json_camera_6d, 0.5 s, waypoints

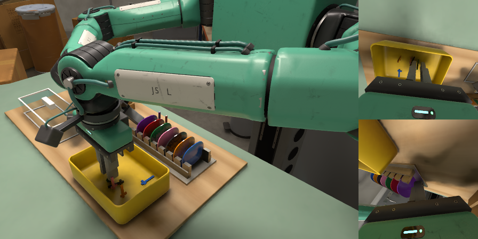R -82 15 654, 73 60 33, -43 3 90, 0. L -135 97 510, -4 81 58, -72 -43 55, 12. Camera 1267, 0 -83 -56
{"right": {"position": [-0.082, 0.015, 0.654], "rotation": [-0.527, 0.803, -0.279, -0.431, 0.030, 0.902], "gripper": 0.000}, "left": {"position": [-0.135, 0.097, 0.510], "rotation": [-0.695, 0.398, -0.599, -0.718, -0.430, 0.547], "gripper": 0.012}}

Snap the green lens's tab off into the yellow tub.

{"right": {"position": [-0.085, 0.027, 0.665], "rotation": [-0.542, 0.796, -0.270, -0.445, 0.001, 0.895], "gripper": 0.000}, "left": {"position": [-0.118, 0.048, 0.503], "rotation": [-0.695, 0.399, -0.598, -0.718, -0.428, 0.548], "gripper": 0.012}}
